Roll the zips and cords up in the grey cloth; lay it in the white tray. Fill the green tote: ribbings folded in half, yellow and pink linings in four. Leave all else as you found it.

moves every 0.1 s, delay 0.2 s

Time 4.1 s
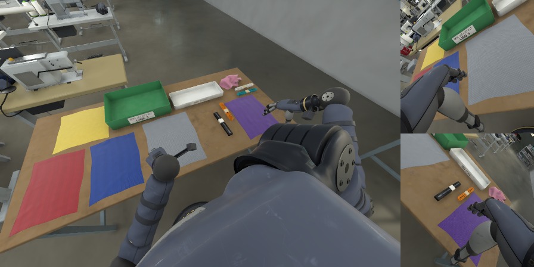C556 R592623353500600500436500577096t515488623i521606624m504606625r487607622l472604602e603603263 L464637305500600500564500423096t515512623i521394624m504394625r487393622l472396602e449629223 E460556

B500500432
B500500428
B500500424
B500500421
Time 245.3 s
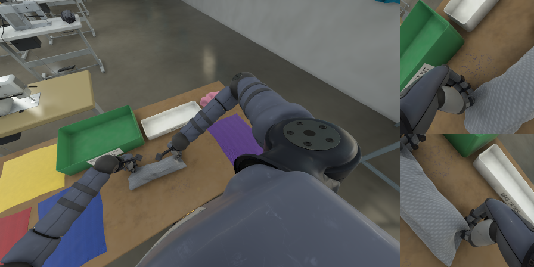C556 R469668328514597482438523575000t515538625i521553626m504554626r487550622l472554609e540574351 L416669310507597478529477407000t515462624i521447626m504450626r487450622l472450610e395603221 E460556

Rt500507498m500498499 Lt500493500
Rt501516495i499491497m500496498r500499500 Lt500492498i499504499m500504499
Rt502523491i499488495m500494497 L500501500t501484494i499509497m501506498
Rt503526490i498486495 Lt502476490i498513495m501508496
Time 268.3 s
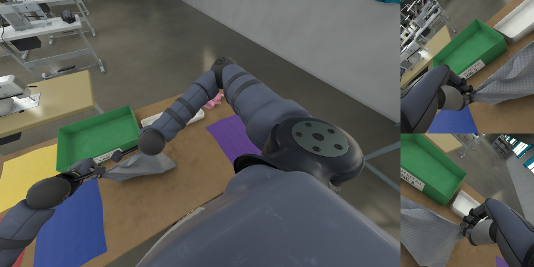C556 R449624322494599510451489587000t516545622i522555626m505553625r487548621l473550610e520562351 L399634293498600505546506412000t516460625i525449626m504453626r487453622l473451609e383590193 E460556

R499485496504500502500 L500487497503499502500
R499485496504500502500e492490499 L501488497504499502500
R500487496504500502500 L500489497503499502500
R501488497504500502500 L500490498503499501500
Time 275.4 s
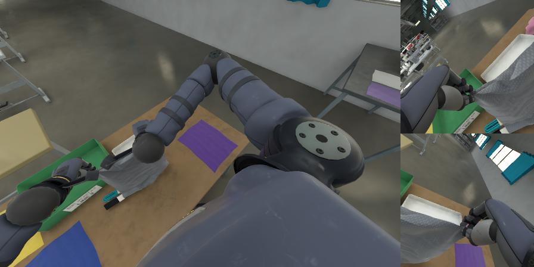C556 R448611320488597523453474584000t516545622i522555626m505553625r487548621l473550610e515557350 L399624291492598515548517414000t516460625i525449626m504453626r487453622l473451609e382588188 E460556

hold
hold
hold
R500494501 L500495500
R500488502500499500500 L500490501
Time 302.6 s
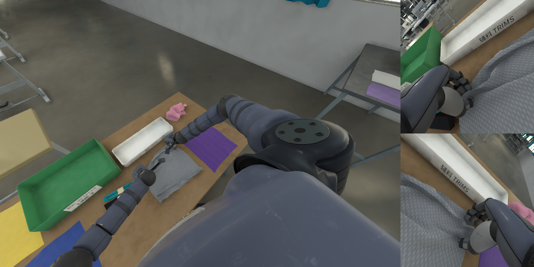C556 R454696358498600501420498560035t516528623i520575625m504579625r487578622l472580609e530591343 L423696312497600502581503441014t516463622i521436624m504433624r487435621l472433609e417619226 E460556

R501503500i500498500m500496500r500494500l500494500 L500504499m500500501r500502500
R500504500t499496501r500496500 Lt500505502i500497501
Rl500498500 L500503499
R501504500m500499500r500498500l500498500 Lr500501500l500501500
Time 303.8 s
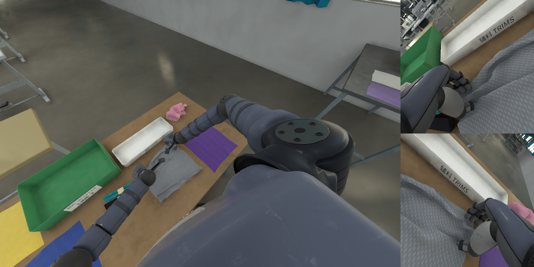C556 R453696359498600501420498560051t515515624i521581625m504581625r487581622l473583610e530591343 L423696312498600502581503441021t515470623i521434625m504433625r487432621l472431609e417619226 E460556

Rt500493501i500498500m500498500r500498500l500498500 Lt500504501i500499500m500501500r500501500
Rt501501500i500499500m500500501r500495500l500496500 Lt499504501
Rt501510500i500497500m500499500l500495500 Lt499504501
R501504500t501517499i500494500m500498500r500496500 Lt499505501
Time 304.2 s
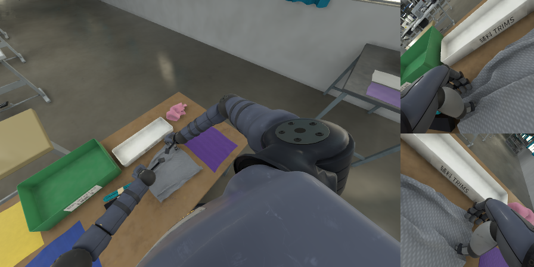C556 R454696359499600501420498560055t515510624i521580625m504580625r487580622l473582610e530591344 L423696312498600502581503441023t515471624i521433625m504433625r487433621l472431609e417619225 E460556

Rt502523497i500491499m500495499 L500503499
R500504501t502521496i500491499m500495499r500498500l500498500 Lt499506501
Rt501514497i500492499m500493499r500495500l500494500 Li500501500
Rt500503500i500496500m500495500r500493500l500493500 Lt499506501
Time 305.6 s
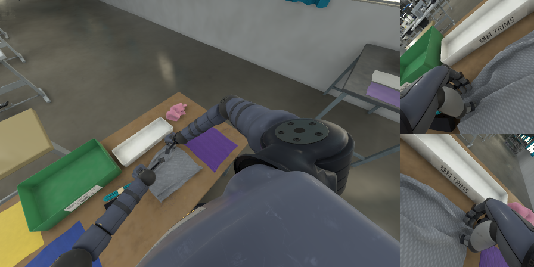C556 R454696359498600502420497560023t516532623i521569625m504570625r487566622l473568610e531591343 L423696312498600502581503441024t515472625i521434625m504434625r487433621l472431609e417619226 E460556

R502505499t499489502i500504501 L500503499t500506501
Rt499488502m500503500
Rt500487502i500503500m500503500
R502505499t500487501
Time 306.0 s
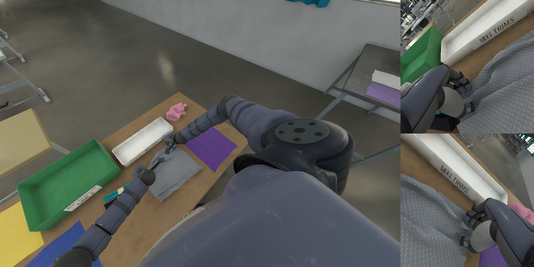C556 R454696359498600501420497560031t515527623i521573626m504573625r487573622l473575610e531591343 L423695312498600502581503441025t515473625i521434625m504434625r487433621l472431609e417619225 E460556

Rt500487501m500501500 L501504499
R502505499t500488501i500499500m500499500
Rt500496501m499500500r500497500l500497500 L501503499t500505500
R502504499t501507499i500495499m500498499r500495500l500495500
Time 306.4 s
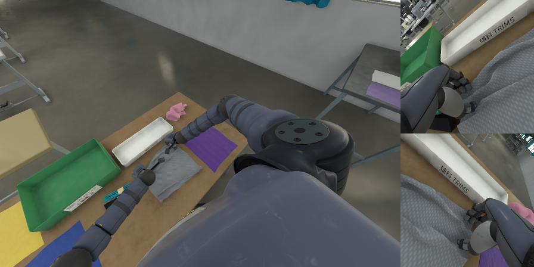C556 R454696359498600501420498560039t515520624i521574626m504575625r487573622l473575610e530591343 L423695312498600502581503441025t515473625i521434625m504434625r487433621l472431609e417619225 E460556

Rt501516497i500492498m500497499
Rt502520496i500490498m500495499 L500503500
Rt501517496i500492498
Rt501510498i500494499m500495500r500497500l500497500 Lt500501500i500501500r500504500l500504500
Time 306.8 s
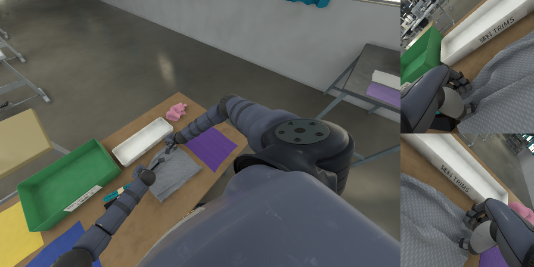C556 R454696358499600501420498560022t516532622i521566624m504571624r487569622l473571610e531591343 L423696312498600502581503441025t515474624i521434625m504434625r487433621l472431609e417619225 E460556

Rt500503500i500497500r500496500l500496500 L500504499t501494499i500503499m500501500r500506500l500506500
R501503500t500497502i500500501r500496500l500496500 L500503499t501492498i500504499m500502499
Rt499494503i500502501m500499501r500496500l500496500 L500503499
Rt499493502i500502501r500496500l500496500 Lm500501500
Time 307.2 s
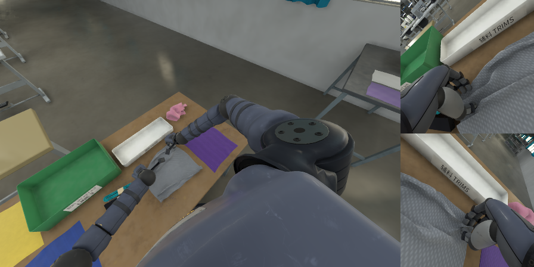C556 R454696358498600502420497560009t516540621i521561623m504567624r487565622l473567610e531592343 L423696312498600502581502441021t515472624i521437625m504434625r487438621l472436610e417619225 E460556

Lt500498500
Rt499494502i500503501r500501500l500501500 L500503500t500500501
Rt499493502i500504501r500504500l500504500 Lt500502501i500499501r500501500l500501500
Rt499492502i500504501r500505500l500505500 Ll500502500
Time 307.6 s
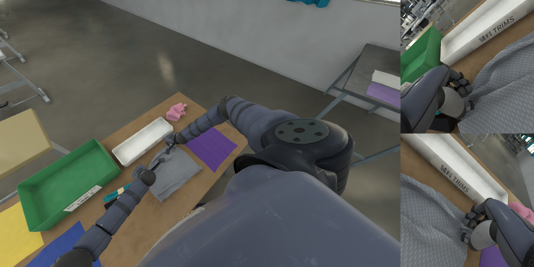C556 R454696358498600502420497560014t516535622i521562624m504566624r487562622l473564610e531592343 L423696312498600502581503441015t516467623i521438624m504436624r487439621l472437609e417619225 E460556

Rt499491502i500503501m500500501 L500504500r500502500
Rt499490502i500503501 Lt500503501
Rt499490502i500503501 Lt500503501
R502504499t500490502m500501501 Lt500504501
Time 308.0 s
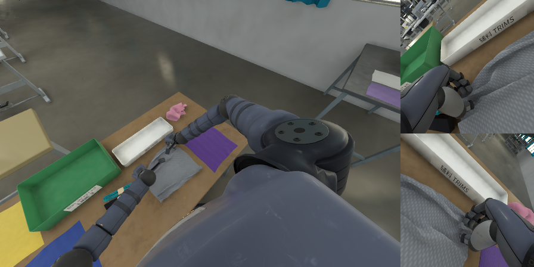C556 R454696359498600502420497560018t515532623i521565625m504566625r487566622l473569610e531591343 L423696312498600502581503441015t516467623i521439625m504436625r487441621l472438609e417619225 E460556

Rt500490502 Ll500501500
hold
Rt500491502i500499500
hold
Rt500497501i500498500m500499500r500495500l500495500 L500503499t500501501i500499500m500501500
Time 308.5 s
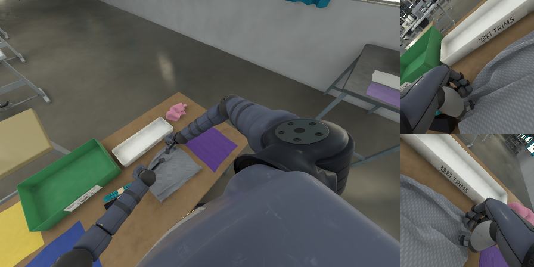C556 R454696359498600501420498560024t515528624i521567626m504566626r487567622l473569610e531591343 L423696312498600502581503441015t515467623i521439625m504436625r487441621l472439610e417619225 E460556

R502502499t501508499i500495499m500496499r500493500l500493500 L500501499t500496500i500502500m500502500
R502501499t501516496i500491498m500494498 L500500500t501489497i500506498m500504499
R500500500t502518494i500490497m500494498 Lt501488496i500507498m500504499r500501500l500501500
Rt501512496m500496499r500497500l500497500 Lt501491497m500504499r500502500l500502500
Rt500503499i500498499 L500499500t500498500i500502500m500502500
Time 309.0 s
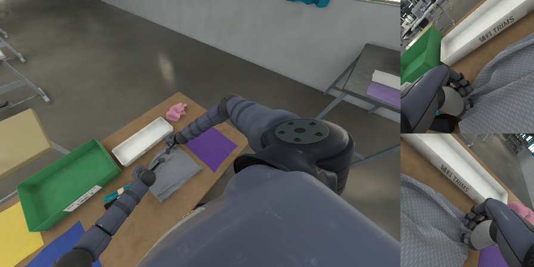C556 R455696358498600501420498560004t516541621i521559624m504561624r487560622l473562610e531591343 L423696311498600502581503441003t516459621i521443623m504439624r487441621l472440609e417619225 E460556

Rt500505499i500496499m500497500 Lt500494498i499505499m500503500r500502500
Rr500498500l500498500 L500499500t500493498l500501500
Rt501507497i500494498m500497499 Lt500495499r500502500l500502500
R500499500t501508497i499493498m500497499r500498500l500498500 Lt500500501i500502500r500502500
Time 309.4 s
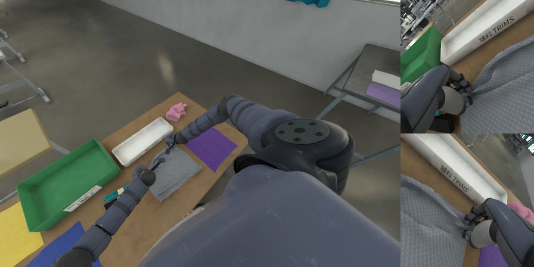C556 R454696358498600501420498560000t516544621i521558624m504558624r487558622l473560610e531591343 L423696311498600502581503441000t516457621i520444624m504442624r487443621l472441610e417619225 E460556

Rr500498500 Lt500501501r500502500l500502500
Lr500502500l500502500
Rt501508497i500492498l500499500 Lt500499500i500503500r500502500
Rt501509497m500497500r500499500 Lm500501501l500502500
Ri500491497m500497499l500498500 Li500503499
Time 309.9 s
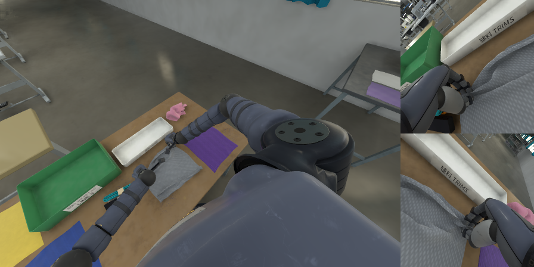C556 R454695358498600501420498560000t516544621i521558625m504557624r487555622l473557610e531591343 L423696311498600502581503441000t516458622i521444625m504443624r487447621l473444610e417619225 E460556

Rr500498500 Lt500498499i500503499m500502500r500501500
Rt501510496i499490497m501496499 Lt500497499i500504499r500502500l500501500
Lt500496499
Rl500499500 Lm500501500r500501500
Rt501511496m500496498r500499500 Lt500495499m500501500l500501500
Ri500489496l500498500 Lt500494498i500505498
L500500500m500502500r500501500l500501500
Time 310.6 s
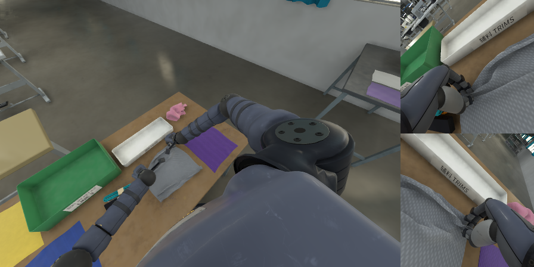C556 R454695358498600501420498560000t516544622i521558625m504555625r487553622l473555610e531591343 L423695312498600502581503441000t516459623i521445625m504445624r487449621l473446610e417619225 E460556

Rm500496498 Lt501493498i500506498l500501500
Rr500499500
Rt501512495 Lt501492497i499507498
Lm500502499r500501500l500501500
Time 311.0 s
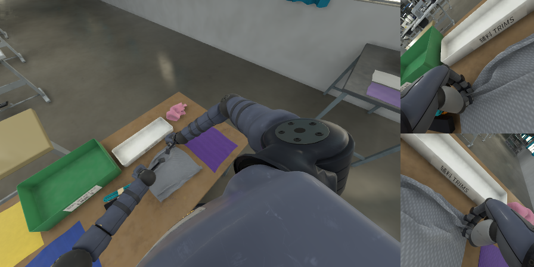C556 R454695358498600501420498560000t517544622i522558625m504555624r487552622l473553610e531591343 L423695312498600502581503441000t516458623i521445625m504447624r487450621l473447610e417619225 E460556

R500498500 L500498500t501491497i499508497
R501494500 L500494500t501491497
R501488500 L500489500
R502483499 L500484499t501490496i500509497
R503477498 L501479498
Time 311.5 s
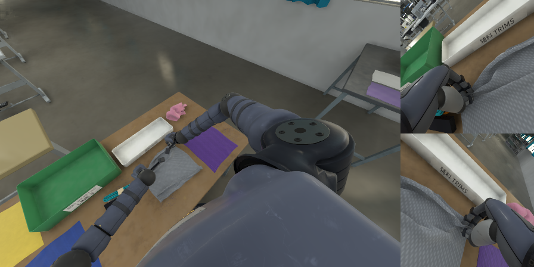C556 R455692358498600501420498560000t517544622i522558625m504555624r487551622l473553610e533589344 L423692311498600502581503441000t515458623i521445625m504447624r487451621l473448610e416619224 E460556

R503472497 L502475497500501500500t501489496
R505467496500501500500e512477511 L503470497500502500500l500501500e487494496
R507463495500502500500e514474511 L503466496500502500500m500502499e486492496
R508460494e517473510 L504463495500502500500t501488495i499510496e487493496
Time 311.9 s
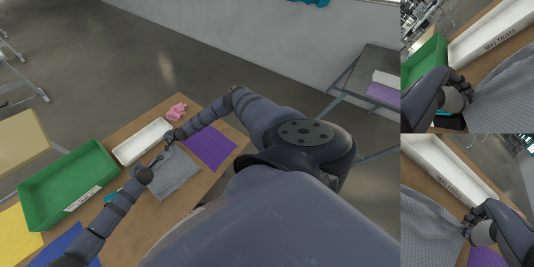C556 R456681357498600502421497561000t517544622i522558625m504555624r487551622l473553610e537581349 L424682310498600502580503440000t516457623i522445626m504447624r487451621l473448610e412617222 E460556

R510459492500501500500e518474509 L505462493499502500500t502486494i499511496m500503499r500501500e488493496
R510459491500501500500e518475507 L506462493499502500500t502485494i498512496e489493497
R510460492500502500500e518476505 L506463493500502500500e490493498
R510460492e517476504 L506463494500502500500i498512495m501503499
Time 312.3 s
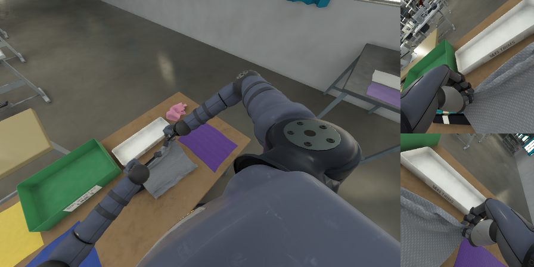C556 R460664354498600502422497563000t517544622i522558625m504555624r487551622l473553610e545570352 L426666308498600502578503438000t516457623i522445626m504448624r487451621l473449610e407614220 E460556

R511460491499501499500 L506463493499502499500t502484494l500501500
R511461491498501498500 L507463492i500513495r500501500
R512461490498501498500 L508464492499501498500m500504498
R512461490499501498500 L508464492498501498500
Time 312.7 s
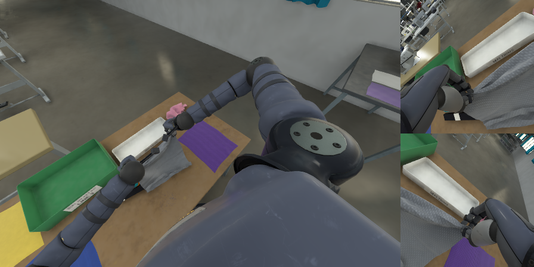C556 R465647350499600501423498564000t517544622i522558625m504555624r487551622l473553610e553561353 L429650305499600501577502436000t515457623i521445626m504448624r487452621l473450610e404612220 E460556

R512461490498501498500e515477499 L508463492498501498500e495493511
R512461491498501498500e515476498 L509463492498501498500t501484493e495492513
R511460491498501498500e515478497 L508463492498501498500e498496508
R510462491498501497500e513480496 L507465493498501498500e499492514
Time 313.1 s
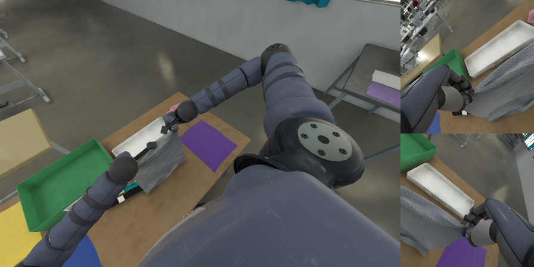C556 R471628345502600499425502566000t517544622i522558625m504555624r487551622l473553610e560551353 L433633301502600499576498435000t516457623i522445626m504448624r487452621l473450610e402609224 E460556

R509465492498501497500e511482496 L507468494497501498500e488480519
R508469493498501497500e510485496 L506471495497501498500e474462523
R506473495498501498500e508487497 L504475496498501498500e471455520
R505478496498500498500 L503480496498500498500e478461515
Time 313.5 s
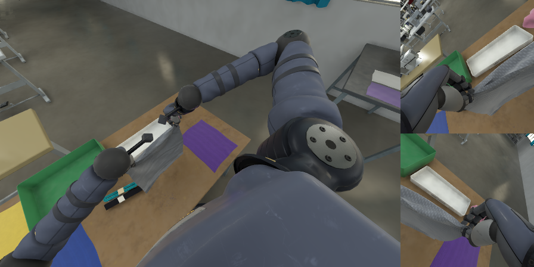C556 R474615342505600496426506567000t517544622i522558625m504555624r487551622l473553610e565544351 L435621298504600496575494434000t516457623i522445626m504448624r487452621l473450610e397600232 E460556

R504481496498500498500 L503483496498500498500e486471511
R504485497 L503486497498501498500e491479508
R503488498499500499500 L502489498e494485505
R501493499499500499500 L501493499499500499500e496491503
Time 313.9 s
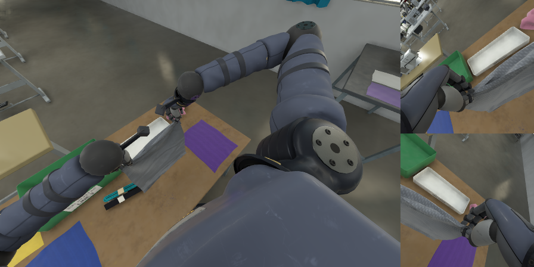C556 R476606340507600494426509567000t517544622i522558625m504555624r487551622l473553610e568540350 L437613297507600494574491433000t516457623i522445626m504448624r487452621l473450610e390587237 E460556

Le498496501
R500500500
hold
hold
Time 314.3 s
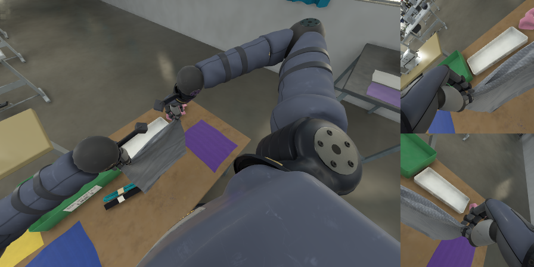C556 R477604340508599493426510567000t517544622i522558625m504555624r487551622l473553610e568539350 L437611296508599493574490433000t516457623i522445626m504448624r487452621l473450610e389584238 E460556

hold
hold
hold
hold
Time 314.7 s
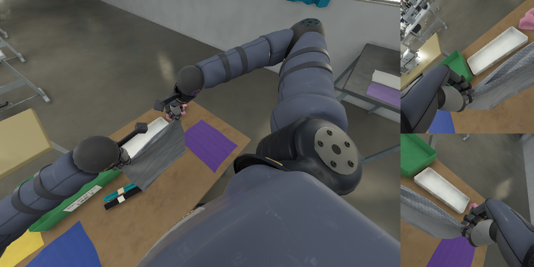C556 R477604340508599493426510567000t517544622i522558625m504555624r487551622l473553610e568539350 L437611296508599493574490433000t516457623i522445626m504448624r487452621l473450610e389584238 E460556

hold
hold
hold
hold
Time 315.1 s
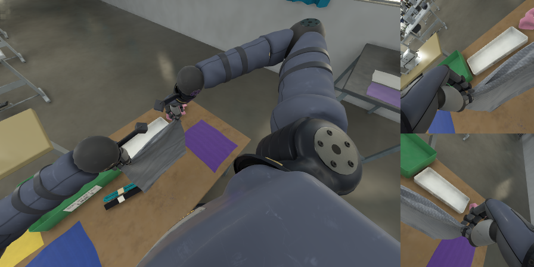C556 R477604340508599493426511567000t517544622i522558625m504555624r487551622l473553610e568539350 L437611296508599493574490433000t516457623i522445626m504448624r487452621l473450610e389584238 E460556

R500502500 L500502500
R500509500e499509500 L500509500e500509499
R500517500e499517500 L500517500e500517499
R500522500e499521500 L500523500e500521499
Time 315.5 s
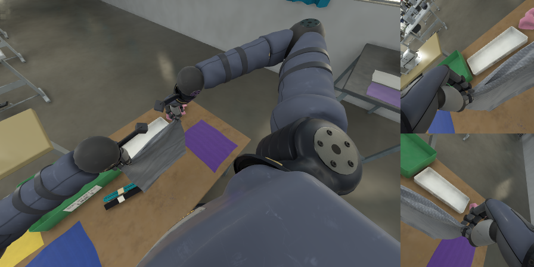C556 R477605340508599493426511567000t517544622i522558625m504555624r487551622l473553610e568539350 L437612296508599493574490433000t516457623i522445626m504448624r487452621l473450610e389585238 E460556

R499522500e499520500 L499523500e499521498
R500520500e499520500 L499520499e499520499
R500513500e501518499 L500513499e499517502
hold
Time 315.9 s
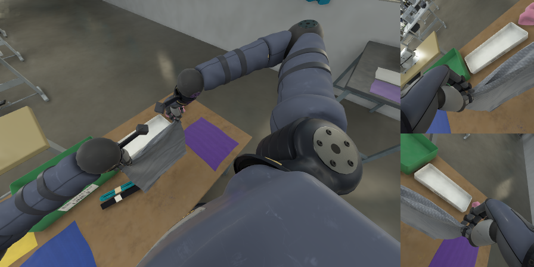C556 R477606340508599493426511567000t517544622i522558625m504555624r487551622l473553610e568538350 L437613296508599493574489433000t516457623i522445626m504448624r487452621l473450610e389584237 E460556

hold
hold
hold
R500501499
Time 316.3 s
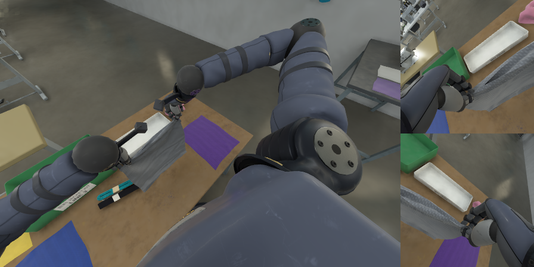C556 R476604340508599493426510567000t517544622i522558625m504555624r487551622l473553610e568539350 L437611296508599493574490433000t516457623i522445626m504448624r487452621l473450610e389584238 E460556

hold
hold
R500500500
hold
hold
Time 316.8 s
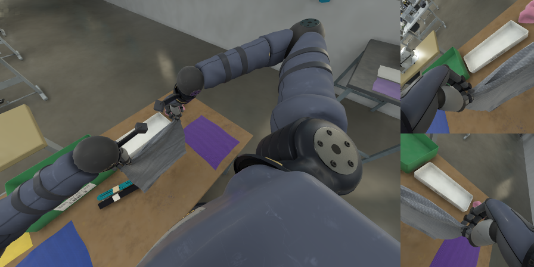C556 R476604340508599493426511567000t517544622i522558625m504555624r487551622l473553610e568539350 L437611296508599493574490433000t516457623i522445626m504448624r487452621l473450610e389584238 E460556

R504502502 L504501503
R509504505 L509502506e504497510
R514509509501500501500 L513504509501500501500e505493514
R513513512502500502500 L513507512502500502500e506495514
R502517514503500503500 L502513514503500503500
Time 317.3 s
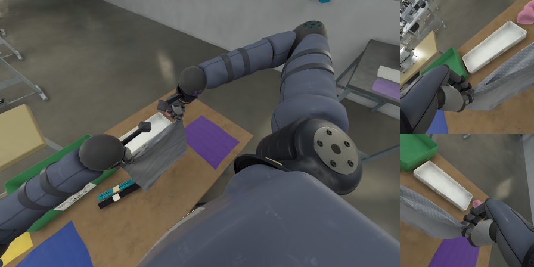C556 R480607342507600493426510567000t517544622i522558625m504555624r487551622l473553610e572541348 L440612299507600493574490433000t516457623i522445626m504448624r487452621l473450610e391583242 E460556

R489520515504500505500 L489516516504500505500
R480520516505500505500 L480517516505500505500
R479519517505500505500 L479517516505500505500
R480519517505500505500 L480517516505500505500
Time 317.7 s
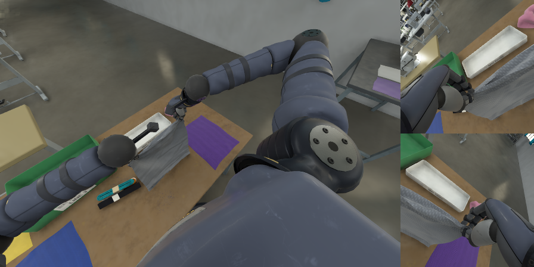C556 R477614349501600499426502567000t517544622i522558625m504555624r487551622l473553610e571545349 L437618305501600499574498433000t516457623i522445626m504448624r487452621l473450610e391583242 E460556

R481519517505500506500e483509506 L482517517505500505500
R481519517504500506500 L483517517505500504500
R481520517504500505500 L482518516504500504500e498501496
R482521516504501504500 L481519515504500504500e499501497
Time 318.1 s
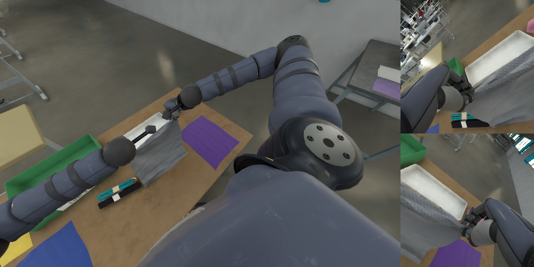C556 R468623356494600505426492567000t517544622i522558625m504555624r487551622l473553610e564549352 L429626313494600505574508433000t516457623i522445626m504448624r487452621l473450610e390584239 E460556

R482522516504501505500 L482519514504500504500e500503497
R483523515504500505500 L484521514504500504500e502506498
R484523515504500504500 L485521514504500504500e503506499
R484523515504500504500 L485521514504500504500
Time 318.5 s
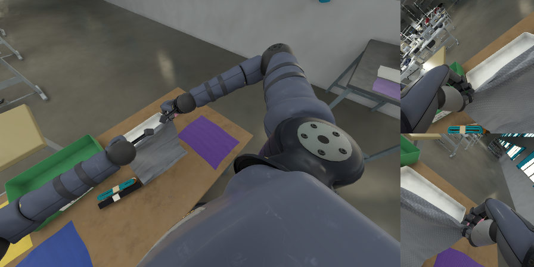C556 R460632364488599511427483566000t517544622i522558625m504555624r487551622l473553610e558555353 L421634320488599511573516434000t516457623i522445626m504448624r487452621l473450610e390585238 E460556

R483523515504500504500 L484520515504500504500
R482523515504500505500 L483520515504500504500
R482522516504500505500 L482519515504500504500
R482522516504500504500 L481518516504500504500
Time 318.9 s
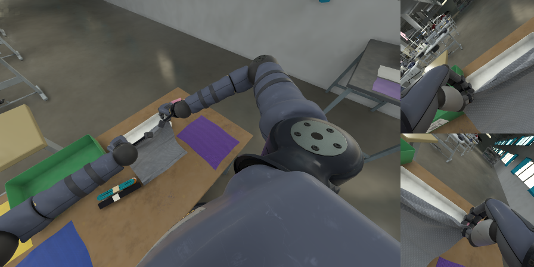C556 R452642370482597516428475565000t517544622i522558625m504555624r487551622l473553610e551564353 L414643326482597516572524435000t516457623i522445626m504448624r487452621l473450610e392588238 E460556

R482520517504500504500e481519497 L482517517504500504500e505503506
R481519517504500504500e481519496 L481515517504500504500
R480519518504500504500e481520494 L480513518504500504500
R479516518504500505500e480520493 L480512518504500504500
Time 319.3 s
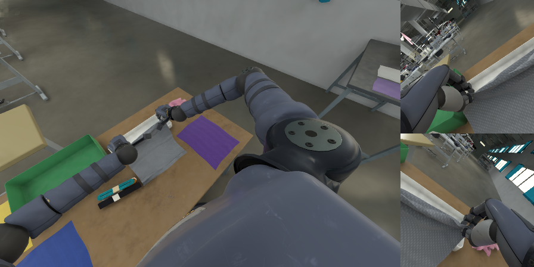C556 R444651378476595522430468563000t517544622i522558625m504555624r487551622l473553610e543572352 L406650334477595521570531436000t516457623i522445626m504448624r487452621l473450610e394590241 E460556

R478513519504500505500 L479511518504500505500
R478512520504500504500 L478509519504500505500
R478511520504501504500 L478507519504500504500
R479512519503501504500 L479507518504500504500
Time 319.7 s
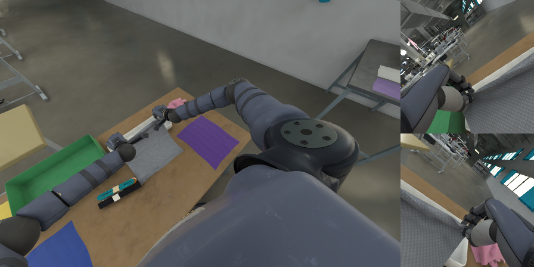C556 R434658388470591527432459561000t517544622i522558625m504555624r487551622l473553610e534581348 L395656343470592527568540438000t516457623i522445626m504448624r487452621l473450610e398592244 E460556

R480514517503500504500 L481509516503500503500
R483514514 L485511514503500502500
R488513511502500502500 L488511511502500502500
R491509509 L492509508501500502500
